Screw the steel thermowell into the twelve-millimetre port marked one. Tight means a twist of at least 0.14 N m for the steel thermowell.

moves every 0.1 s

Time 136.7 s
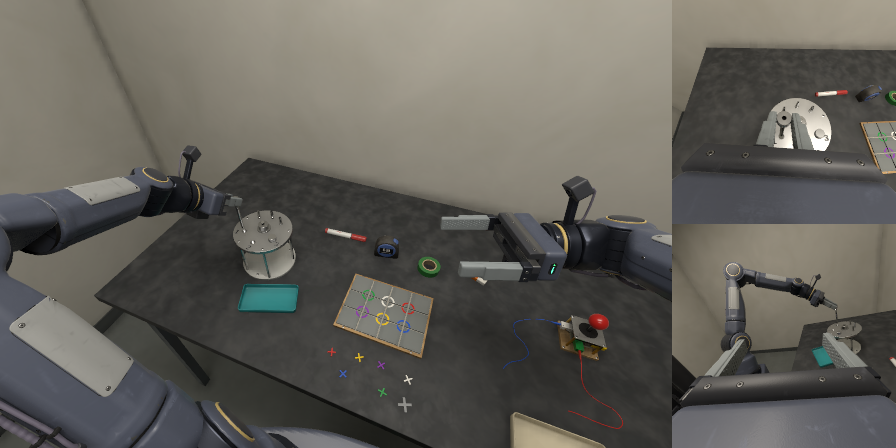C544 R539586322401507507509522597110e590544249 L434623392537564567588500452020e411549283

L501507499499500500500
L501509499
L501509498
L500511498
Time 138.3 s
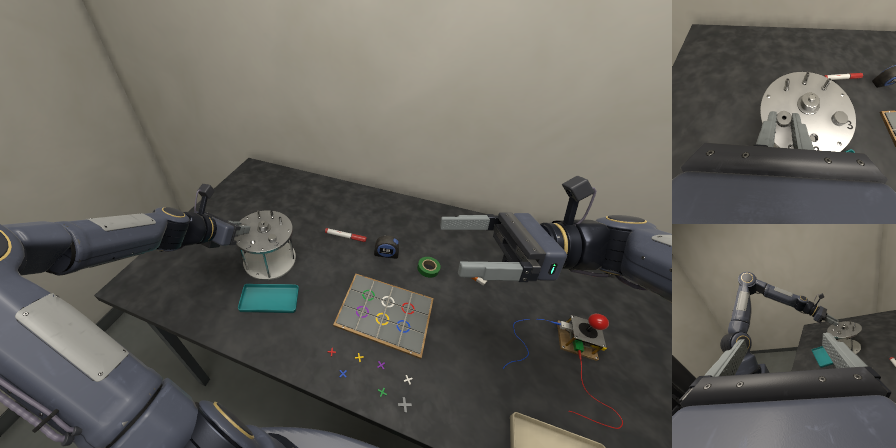C544 R539586322401507507509522597110e590544250 L434647392537564567588500452020e400562291

hold
hold
L500501500500500500510
hold
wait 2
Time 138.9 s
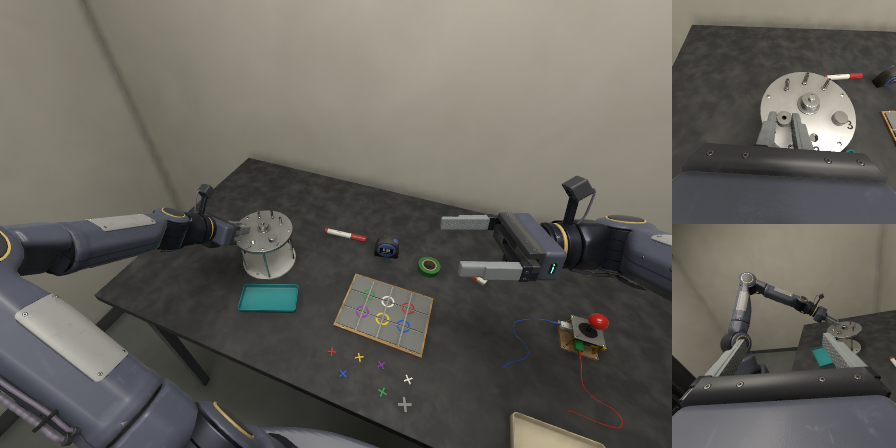C544 R539586322401507507509522597110e590544250 L434647392537564567587500452024e399562291

hold
L500500499
L500499498498499501500
L500499498493497502500
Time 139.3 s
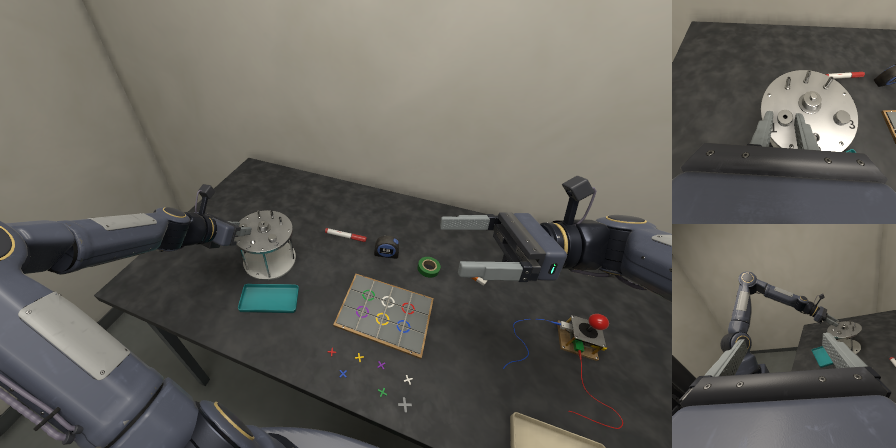C544 R539586322401507507509522597110e590544250 L434648392536566566588499453030e400562291

L501498499489496503500
L501497499487495505500
L500498499486494505500
L500498498484493506500
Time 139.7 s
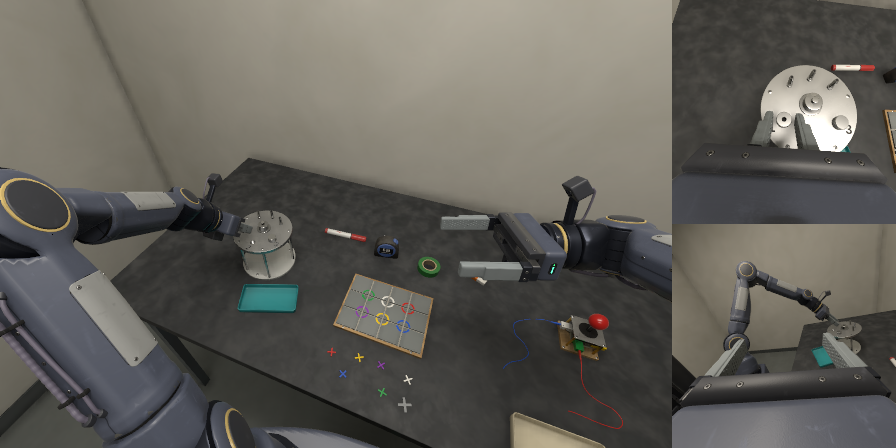C544 R539586322401507507509522597110e589544249 L434647392529578556591496458030e415553297

L499499498483493506500
L500498499484493506500
L500500499484493506500
L500500498484493506500
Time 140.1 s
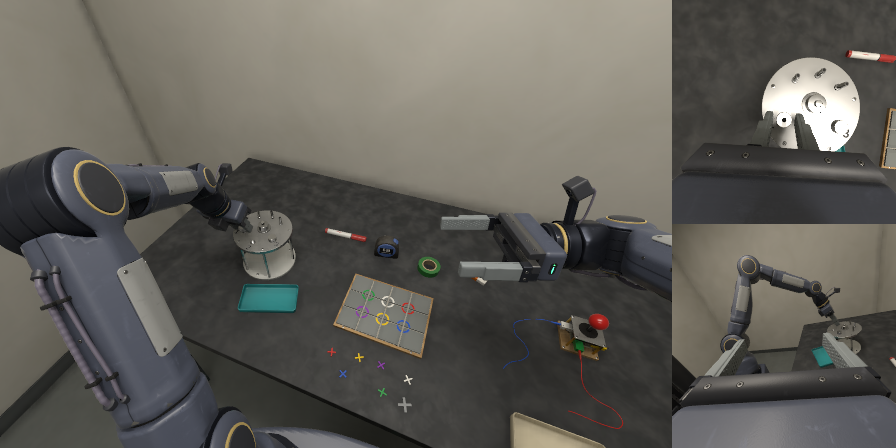C544 R539586322401507507509522597110e589544249 L434647392517591538595496469030e427551303

L500500498484494506500
L500500498484494506500e514510520
L500500499484494505500
L500500499485494505500
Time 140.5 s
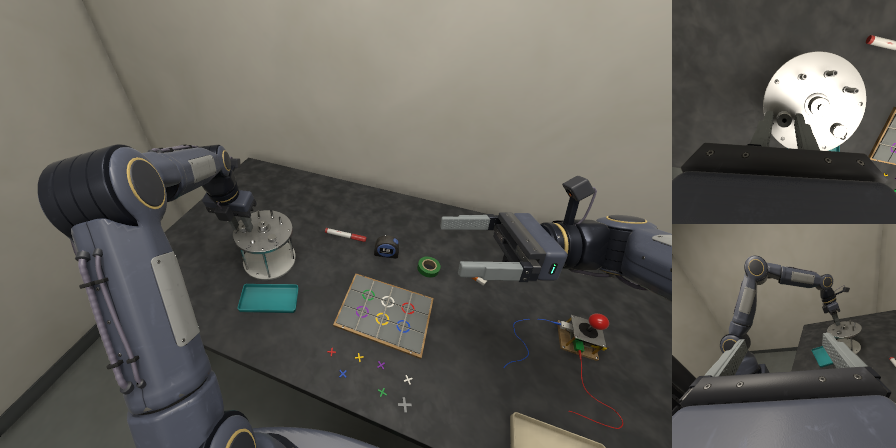C544 R539586322401507507509522597110e589544249 L434647391506599513598497480030e433554311

L500500499487495505500
L500500498490496504500
L500499498493497502500
hold
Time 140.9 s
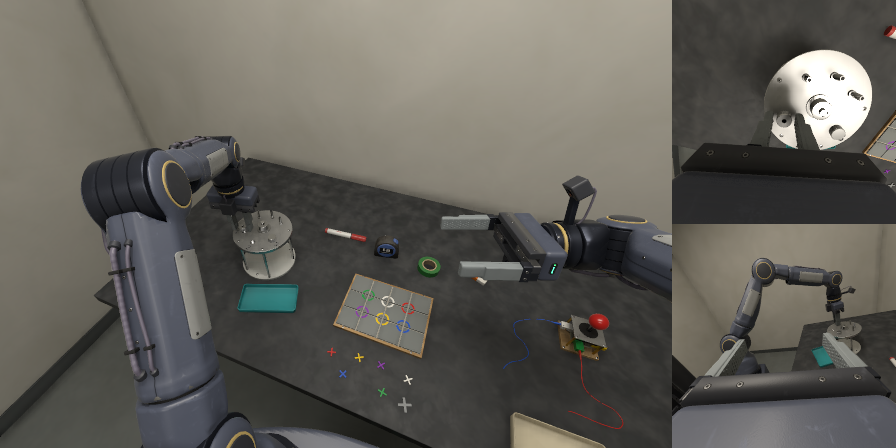C544 R539586322401507507509522597110e589544249 L434647391500600500599500485030e437559318

hold
hold
L500499499500500500469
hold
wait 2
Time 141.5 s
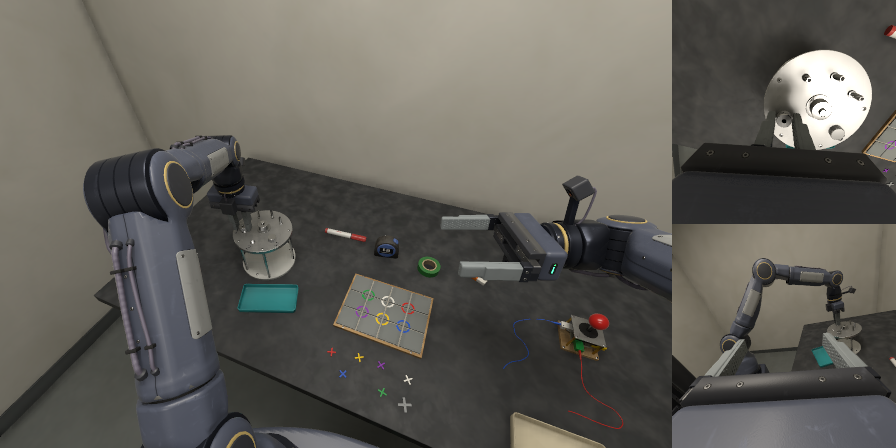C544 R539586322401507507509522597110e589544249 L434647391500600500599500485021e438559318

hold
hold
L500500499500512500500
L501500500500534500500
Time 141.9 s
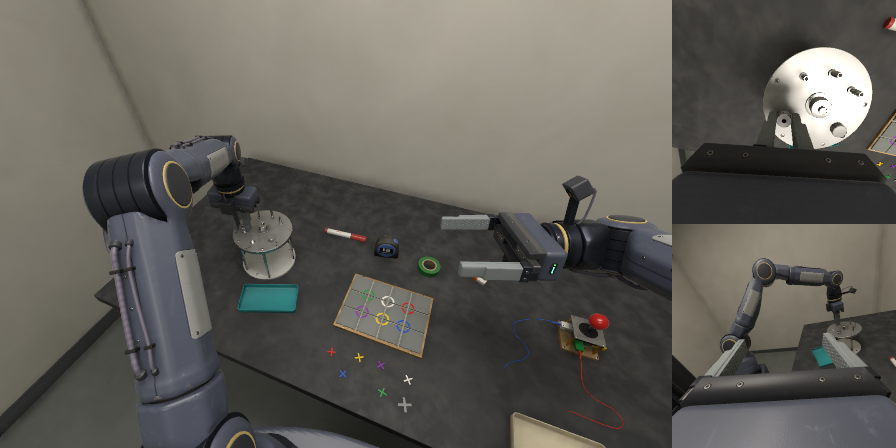C544 R539586322401507507509522597110e589544249 L434647391500600500596500473021e437559318

L501500500500551500500
L500500500501557500500
L500500500501558500500
L500500499501558500500e486505500
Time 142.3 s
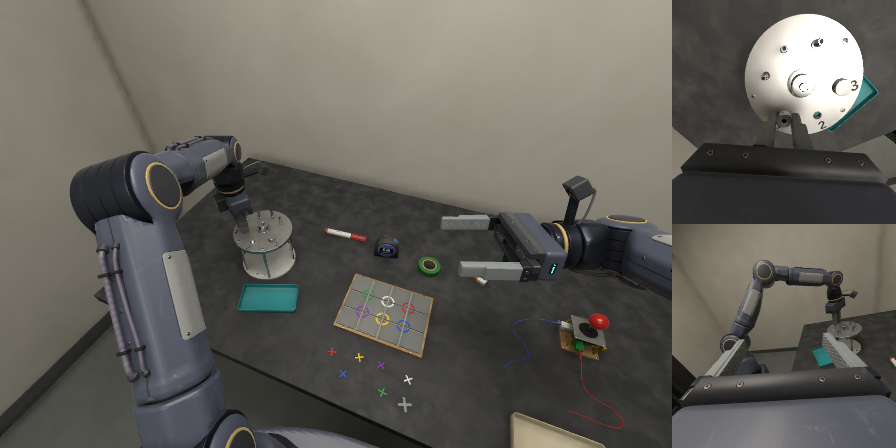C544 R539586322401507507509522597110e589544249 L434647391500600500545500411021e433560318

L501500499500556500500
L501500499500556500500
L501500499500557500500
L501500499500557500500
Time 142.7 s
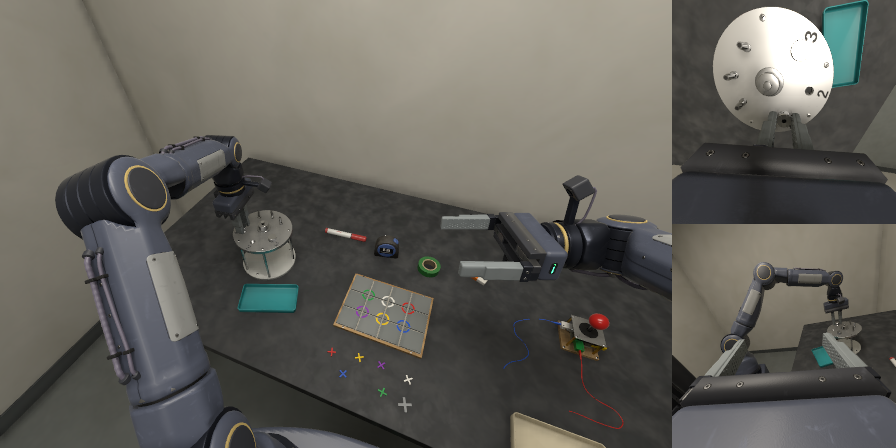C544 R539586322401507507509522597110e589544249 L434647391500600500465500406021e429562317

L501500499500557500500
L501500499500557500500
L501500499500558500500e487507501
L501500499500557500500
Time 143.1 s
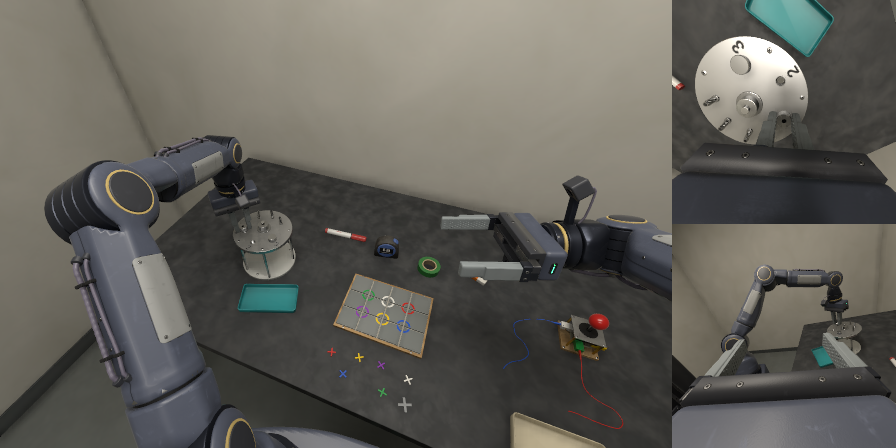C544 R539586322401507507509522597110e589544249 L434648391500600500407500464021e424564317

L500500499500556500500
L500500499500556500500
L500500499500558500500
L500500499500558500500
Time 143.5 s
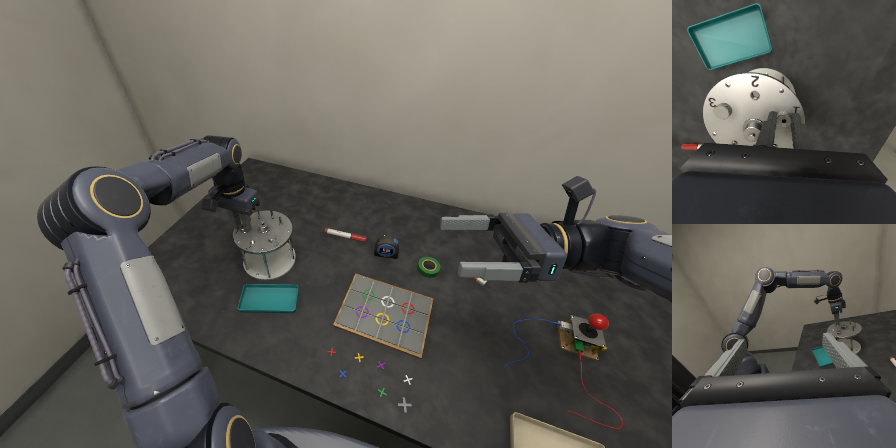C544 R539586322401507507509522597110e589544249 L434648391500600500410500544021e420566317

L500500499500557500500
L500500499500558500500e490510502
L500500499500557500500
L500500499500557500500
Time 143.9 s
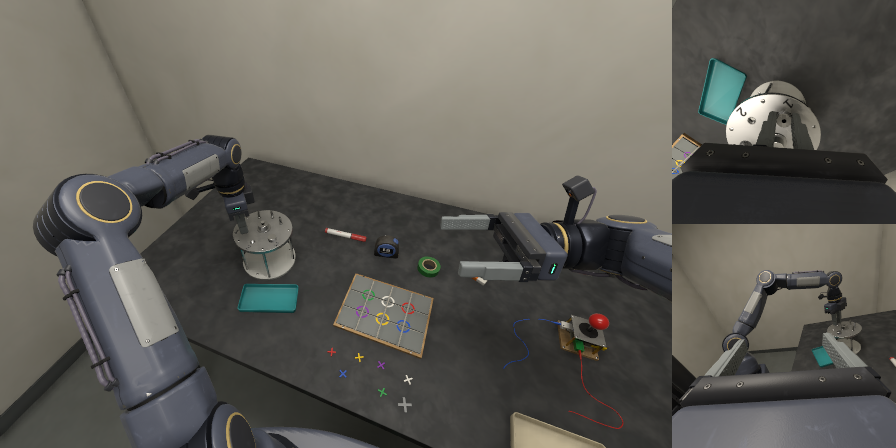C544 R539586322401507507509522597110e589544249 L434647391500600500472500596021e417569317

L500500499500557500500
L500500499500558500500
L500500499500558500500e491510502
L500500499500558500500
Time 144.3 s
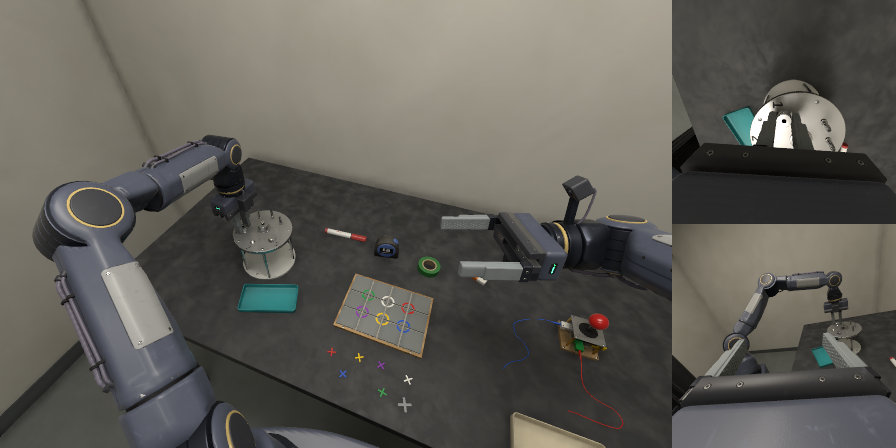C544 R539586322401507507509522597110e589544249 L434648391500600500544500590021e413572317

L500500499500557500500
L500500499500557500500
L500500500500544500500
L500500500501522500500
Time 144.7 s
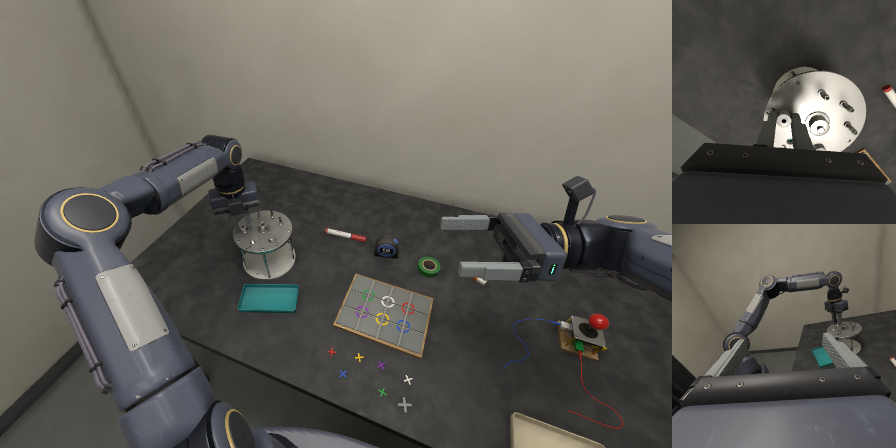C544 R539586322401507507509522597110e589544249 L434648391500600499594500534021e411575318

hold
L500500500500501500500
hold
hold
L500500499501499500510
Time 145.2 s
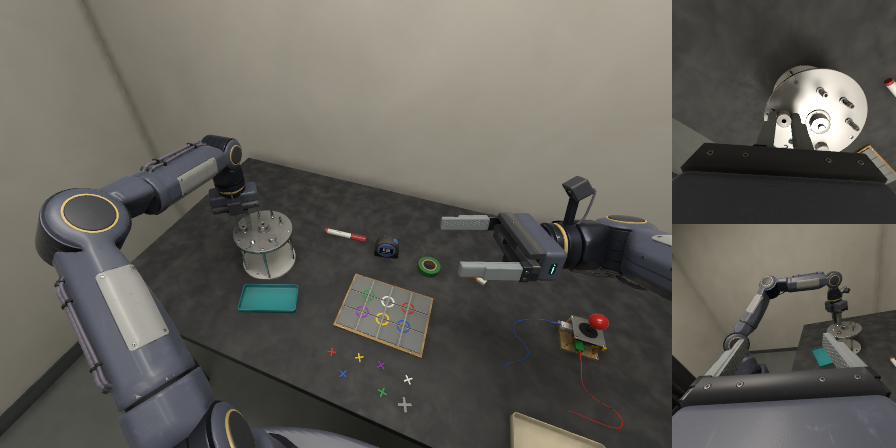C544 R539586322401507507509522597110e589544249 L434648391500600499596500528021e411575318

L500500499501499500509
hold
hold
hold
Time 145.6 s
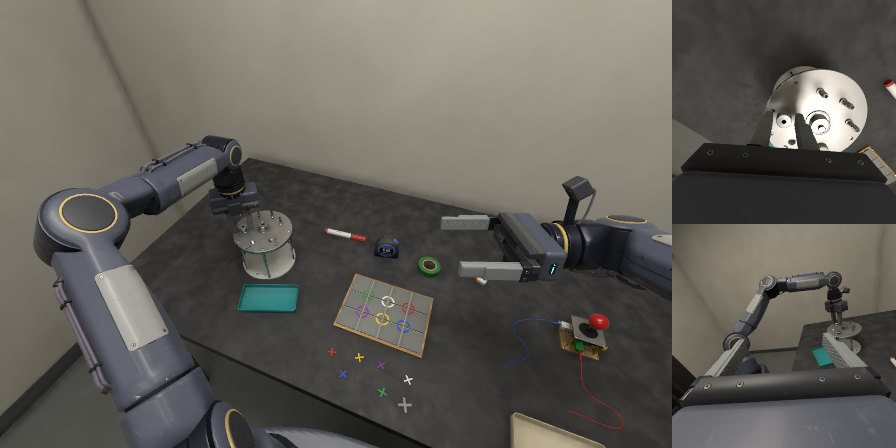C544 R539586322401507507509522597110e589544249 L434648391500600500596500529030e411575317

hold
L501499499500488500500e500502502
L501499499500468500500
L500499499500453500500
